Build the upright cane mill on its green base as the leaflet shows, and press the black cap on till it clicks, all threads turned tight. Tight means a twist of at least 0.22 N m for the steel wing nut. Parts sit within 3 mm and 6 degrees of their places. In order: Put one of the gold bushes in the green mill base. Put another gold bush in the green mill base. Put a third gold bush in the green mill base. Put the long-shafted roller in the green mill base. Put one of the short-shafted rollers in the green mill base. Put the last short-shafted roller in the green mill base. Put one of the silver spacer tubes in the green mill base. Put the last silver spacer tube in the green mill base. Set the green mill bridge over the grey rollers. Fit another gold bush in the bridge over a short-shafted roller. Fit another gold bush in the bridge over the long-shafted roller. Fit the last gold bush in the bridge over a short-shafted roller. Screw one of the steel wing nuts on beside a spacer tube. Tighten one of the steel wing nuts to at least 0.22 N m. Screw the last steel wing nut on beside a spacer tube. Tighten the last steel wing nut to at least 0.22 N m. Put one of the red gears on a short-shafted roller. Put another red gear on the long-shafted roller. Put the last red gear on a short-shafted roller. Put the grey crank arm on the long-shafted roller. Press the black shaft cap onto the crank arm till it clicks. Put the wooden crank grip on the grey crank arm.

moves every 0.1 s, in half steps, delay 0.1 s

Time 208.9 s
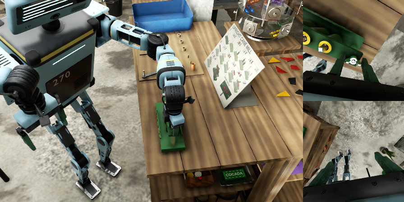C545 R410657374501600500437500422110e332596381 L510720423500600501548501412044e498660499

L500500500500390500500
L500500500500396500500
L500500500500434500500
L500500500500476500500
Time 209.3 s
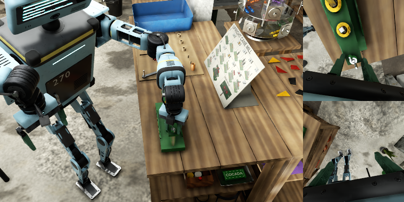C545 R410657374501600500437500422110e332596381 L510720423500600500595500469044e498660499

hold
hold
L500500500500500500460
L500500500500500500460
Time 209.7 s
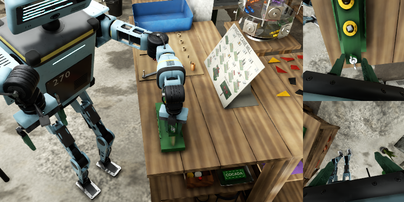C545 R410657374501600500437500422110e332596381 L510720423500600500596500474043e498660499

L500500500500500500460
L500500500500500500472
hold
hold
L500500500500508500500
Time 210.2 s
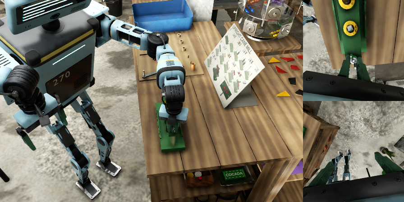C545 R410657374501600500437500422110e332596381 L510720423500600500596500474017e498660499

L500500500500546500500
L500500500500586500500
L500500500500608500500
L500500500500610500500
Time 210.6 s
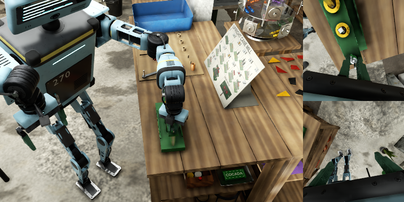C545 R410657374501600500437500422110e332596381 L510720423500600501577501436017e498660499

L500500500500612500500
L500500500500612500500
L500500500500612500500
L500500500500612500500
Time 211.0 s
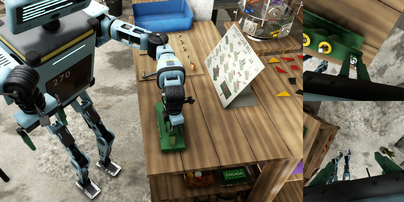C545 R410657374501600500437500422110e332596381 L510720423500600501505501400017e498660499

L500500500500612500500
L502500499500612500500
L502500499500610500500
L502500499500610500500
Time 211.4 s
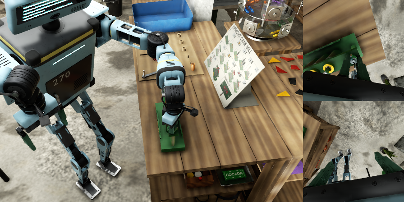C545 R409657374501600500437500422110e332596381 L510721423500600501430501429017e498660498

L502500499500610500500
L500500500499612498500
L500500500499612498500
L500500500500612500500
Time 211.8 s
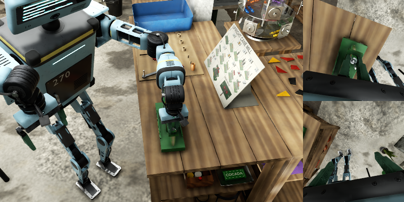C545 R410657374501600500437500422110e332596381 L510721423501600501400501502017e498659499

L500500500500612500500
L500500500500612500500
L500500500500612500500
L500500500500610500500
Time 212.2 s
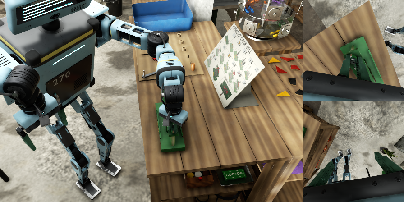C545 R410657374501600500437500422110e332596381 L510721423501600500434500575017e498659499

L500500500502612499500
L500500500502612499500
L500500500500612500500
L500500500500610500500
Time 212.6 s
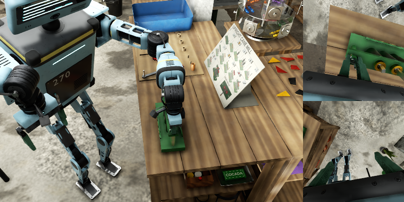C545 R410657374501600500437500422110e332596381 L510721423501600500510500600017e498659499

L500500500500610500500
L500500500500612500500
L500500500500612500500
L500500500502604499500
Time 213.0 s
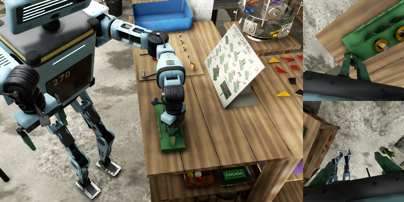C545 R410657374501600500437500422110e332596381 L510721423500600500580500561017e498659499

L500500500502566499500
L500500500500524500500
hold
hold
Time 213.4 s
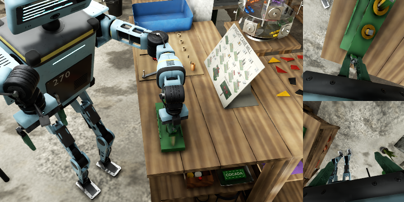C545 R410657374501600500437500422110e332596381 L510721423500600500597500525017e498659499

L500500500500454500527
L500500500500408500500
L500500500500390500500e500494500
L500500500500388500500
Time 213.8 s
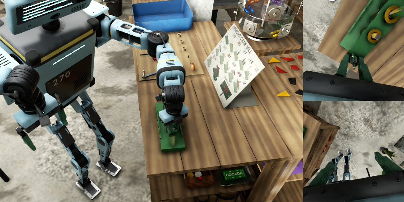C545 R410657374501600500437500422110e332596381 L510721423500600500577500564039e498659499

L500498500500388500500
L500500500500388500500
L500500500498386501500
L500500500498388501500
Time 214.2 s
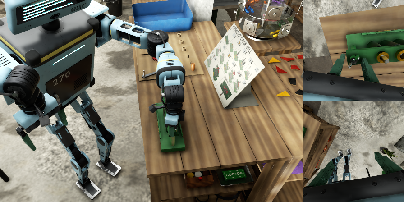C545 R410657374501600500437500422110e332596381 L510721423501600501505499600044e498659499

L501500502500388500500
L501500502500388500500
L500500500500388500500
L500500500500386500500
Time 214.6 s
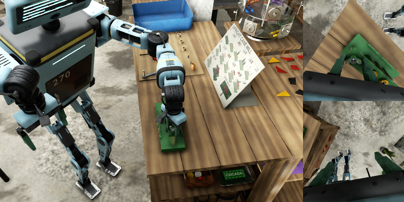C545 R410657374501600500437500422110e332596381 L510721423501600501429500571044e498659499

L500500500500388500500
L500500500500388500500
L498500501500388500500
L498500501500388500500
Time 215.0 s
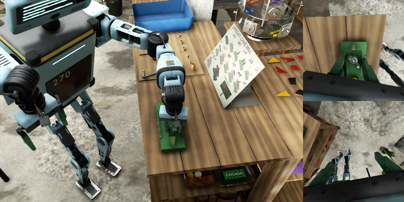C545 R410657374501600500437500422110e332596381 L510721423500600501400500496044e498659499

L500500500500386500500
L502500499500388500500
L499500498500388500500e500496500
L499500498500394500500
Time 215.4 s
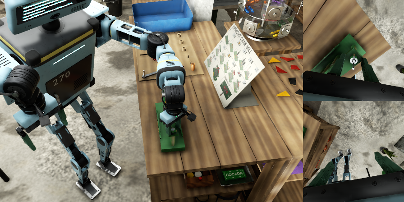C545 R410657374501600500437500422110e332596381 L510721423500600501436501423044e498660499

L500500500500434500500
L500500500500476500500
hold
hold
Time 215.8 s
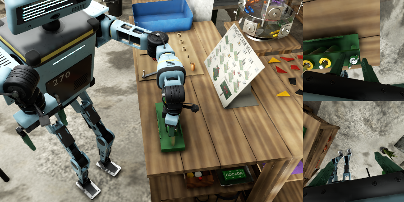C545 R410657374501600500437500422110e332596381 L510721423500600501472501404044e498660498

L500500500500500500460
L500500500500500500460
L500500500500500500460
L500500500500500500472
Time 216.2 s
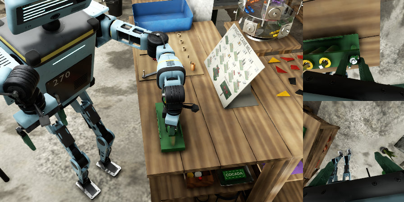C545 R410657374501600500437500422110e332596381 L510721423500600501472501404017e498660498

hold
hold
L500500500500508500500
L500500500500546500500
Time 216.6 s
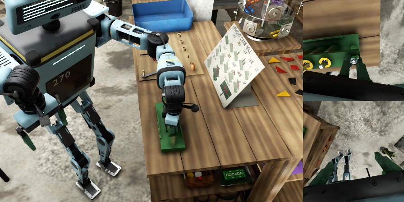C545 R410657374501600500437500422110e332596381 L510721423500600501470501405017e498660498

L500500500500588500500
L500500500500610500500
L500500500500612500500
L500500500500612500500
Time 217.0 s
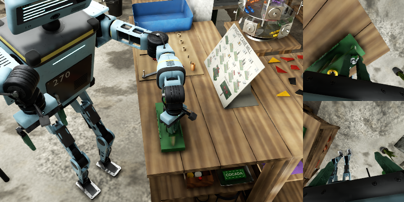C545 R410657374501600500437500422110e332596381 L510721423500600501414501449017e498659498

L500500500500612500500
L500500500500614500500
L500500500500614500500
L500500500500614500500
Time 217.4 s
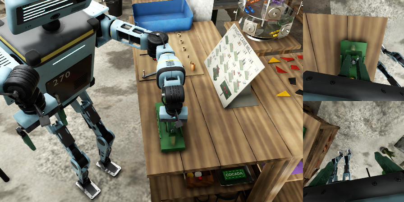C545 R410657374501600500437500422110e332596381 L510721423500600501405500530017e498659498

L500500500500612500500
L500500500500612500500
L500500500500612500500
L500500500499612498500
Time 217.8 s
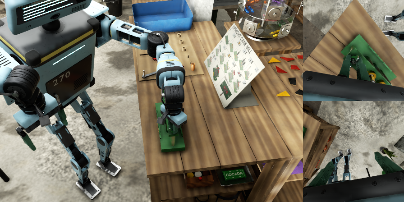C545 R410657374501600500437500422110e332596381 L510721423500600501458500591017e498659499

L500500500499612498500
L500500500500614500500
L500500500500614500500
L500500500500612500500
